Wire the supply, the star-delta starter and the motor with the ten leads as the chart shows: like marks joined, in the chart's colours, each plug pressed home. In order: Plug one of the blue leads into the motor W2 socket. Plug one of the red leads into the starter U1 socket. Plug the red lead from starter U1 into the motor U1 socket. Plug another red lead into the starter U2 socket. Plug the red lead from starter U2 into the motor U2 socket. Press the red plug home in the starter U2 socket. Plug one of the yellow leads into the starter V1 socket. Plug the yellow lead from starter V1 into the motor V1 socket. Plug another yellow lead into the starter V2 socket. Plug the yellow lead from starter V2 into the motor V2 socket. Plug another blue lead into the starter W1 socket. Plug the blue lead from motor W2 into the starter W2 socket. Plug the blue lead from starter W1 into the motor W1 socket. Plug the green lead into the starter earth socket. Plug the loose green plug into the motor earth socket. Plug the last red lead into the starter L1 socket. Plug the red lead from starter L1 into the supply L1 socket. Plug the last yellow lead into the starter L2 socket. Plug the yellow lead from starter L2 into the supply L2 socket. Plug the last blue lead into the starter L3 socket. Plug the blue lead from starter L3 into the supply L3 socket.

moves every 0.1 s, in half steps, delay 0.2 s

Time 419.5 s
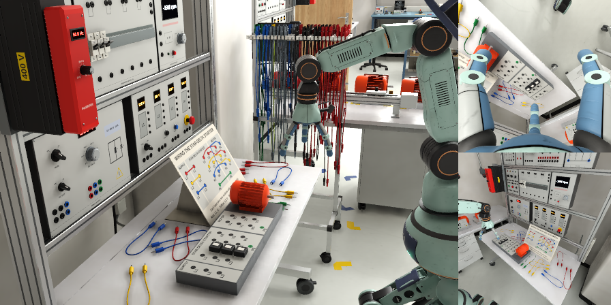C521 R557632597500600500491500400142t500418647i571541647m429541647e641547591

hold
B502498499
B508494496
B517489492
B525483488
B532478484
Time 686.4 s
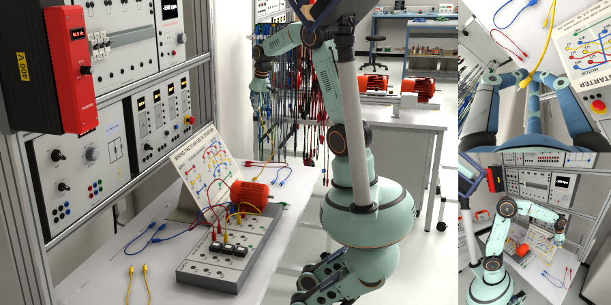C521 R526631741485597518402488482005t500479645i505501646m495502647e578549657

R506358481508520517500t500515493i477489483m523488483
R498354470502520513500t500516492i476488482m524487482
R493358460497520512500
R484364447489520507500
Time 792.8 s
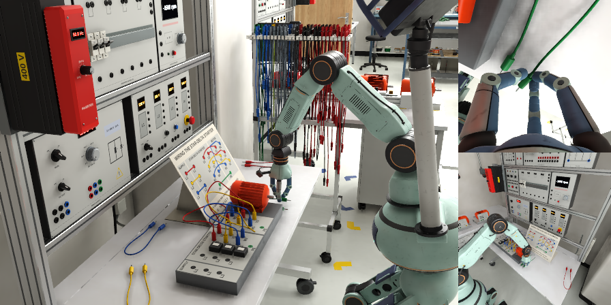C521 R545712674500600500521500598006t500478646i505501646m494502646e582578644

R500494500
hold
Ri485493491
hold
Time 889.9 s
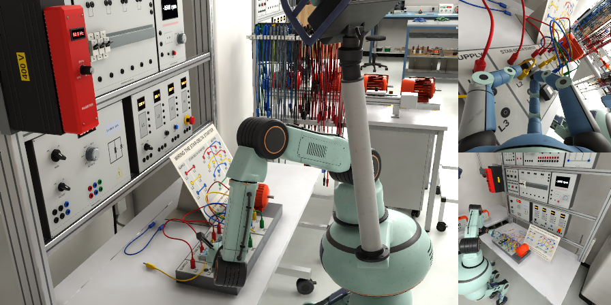C521 R487694556484531594596482523017t500467646i507503646m492505646e520597530

R481408494460524549500t500499500
R478412498460528549500
R468418501461532547500
R462428503463534545500
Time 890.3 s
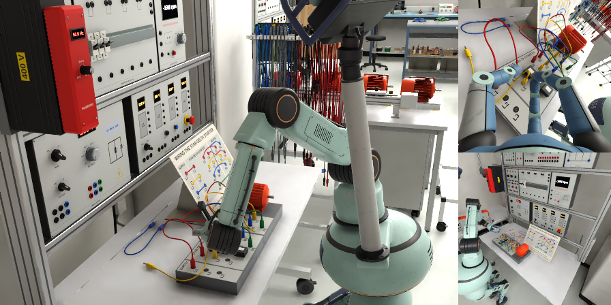C521 R484674554485550585598517508018t500466646i507504647m492505646e531574542

R447444509464538544500
R433462514465542540500
R421484520466546536500
R414504522466548536500
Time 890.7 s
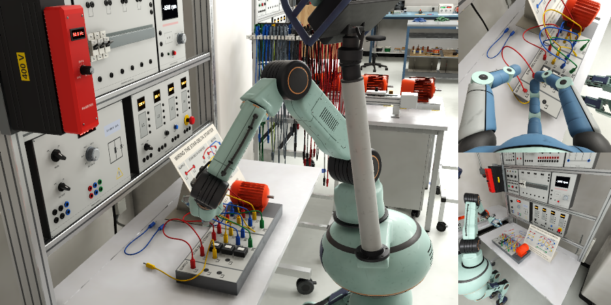C521 R476662554486566574587543477019t500466646i507504647m492505646e536566551

R411522526467550534500
R410532528468552530500
R410538528468552530500
R413544526466552530500
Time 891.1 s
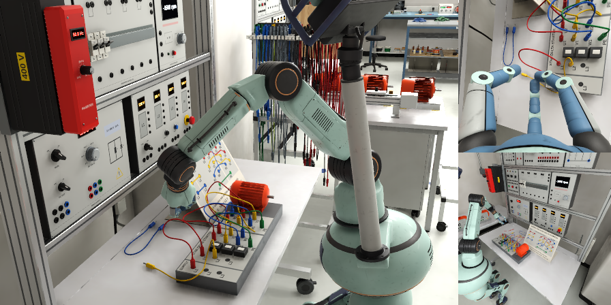C521 R455663559493582556553551432019t500466646i507504647m492505646e526572558

R417556527465552527500
R422570525462552522500
R442588518462552516500
R462604514462554509500
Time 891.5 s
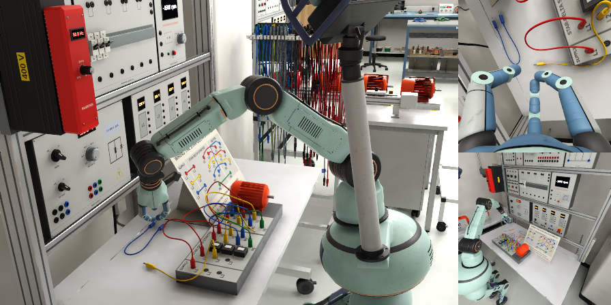C521 R438672563494592539516539409019t500466646i507504647m492505646e518580563

R483614509461554505500
R496614505462552501500
R504588501475536499500
R504558499488518498500
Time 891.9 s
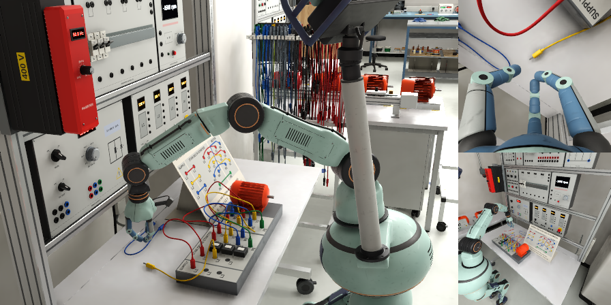C521 R429693565498599513474512404019t500466646i507504647m492505646e508595570

R505530497494506500500
R502512499
hold
hold
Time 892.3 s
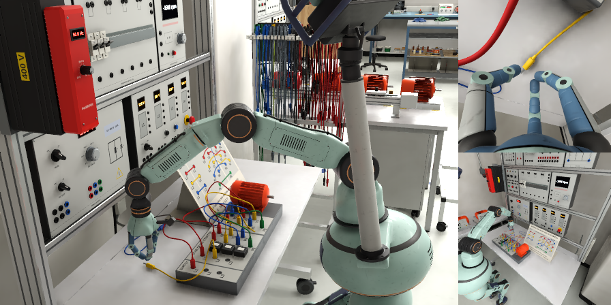C521 R429707565500600500457500410019t500466646i507504647m492505646e504601573

hold
R512522495500504500500
R519542493500508500500
R512544493500506500500
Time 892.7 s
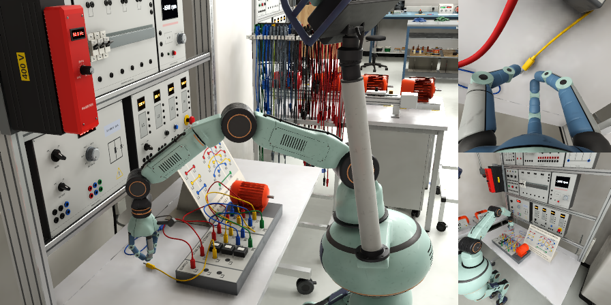C521 R429708565500600500457500410019t500466646i507504647m492505646e504601573

R505536497
R502530501
R499522502
R500512500
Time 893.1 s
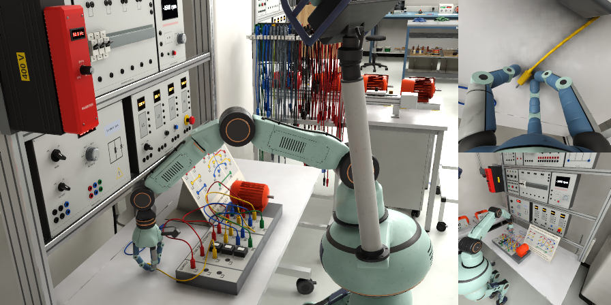C521 R432717564500600500454500411019t500466646i507504647m492505646e503604572

Rt500501500
Ri501501501m500500501
Rt500502500i501502501m499500501
Rt500504500i497499500m504498500
Rt500504500
Rt500504500m504498500
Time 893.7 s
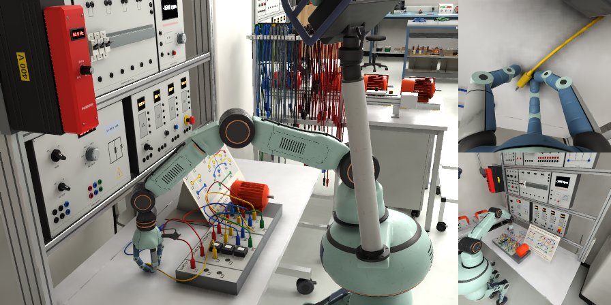C521 R432718564499600500454500411018t500467646i507503646m492505646e502605572

Rt500504500m504498500
Rt500504500
R502514501t500504500i497500500
Rt500504501
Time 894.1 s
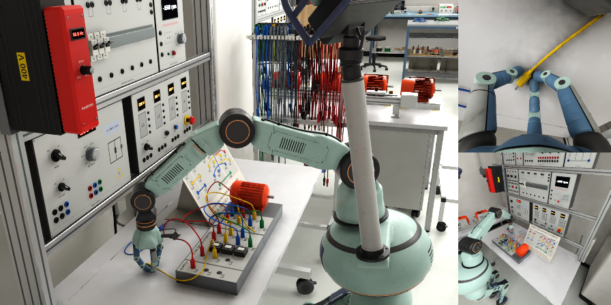C521 R432717564499600500454500411013t500471646i506502647m493503647e503605572

R504510501t500504501
R503506503t500505500
R501504502t500502499i497500499
R502500501t500505498i492497496m508495496
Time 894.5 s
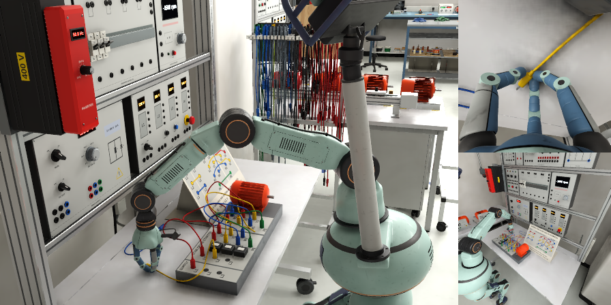C521 R432717564499600500454499411009t500476647i506502647m494503647e503605572

R502494501t500508496i487493492m513492492
R500486500t500511495i484492489m516491489
R500474500
R500468500i484493490m516491489
